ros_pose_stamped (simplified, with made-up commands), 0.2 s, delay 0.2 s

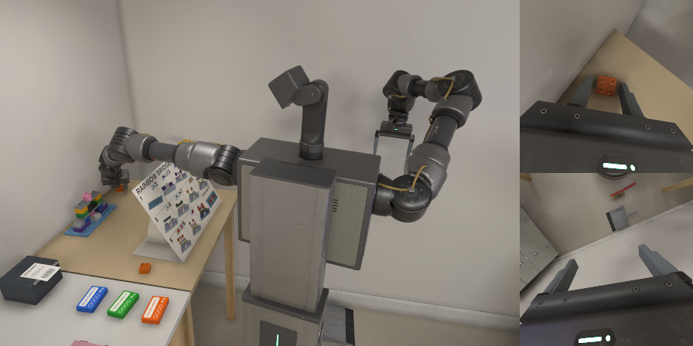R 563 -205 277, 0 0 -100, 0 100 0, 110. L 306 930 20, 48 34 -81, 57 -82 0, 47. Base. Camera -829 -187 833, 84 32 -45, 36 -93 1
right_pose: {position: {x: 0.5628, y: -0.2051, z: 0.2773}, orientation: {x: 0.000, y: -1.000, z: 0.000, w: 0.001}}
right_gripper: {position: 0.1100}
left_pose: {position: {x: 0.3063, y: 0.9303, z: 0.0195}, orientation: {x: -0.907, y: -0.285, z: -0.295, w: 0.092}}
left_gripper: {position: 0.0470}
base: {forward: 0.0000, left: 0.0000, turn_left: 0.000}

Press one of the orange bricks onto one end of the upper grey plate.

right_pose: {position: {x: 0.5628, y: -0.2052, z: 0.2773}, orientation: {x: 0.000, y: -1.000, z: 0.000, w: 0.001}}
left_pose: {position: {x: 0.3059, y: 0.9303, z: 0.0201}, orientation: {x: -0.907, y: -0.285, z: -0.295, w: 0.092}}
left_gripper: {position: 0.0000}
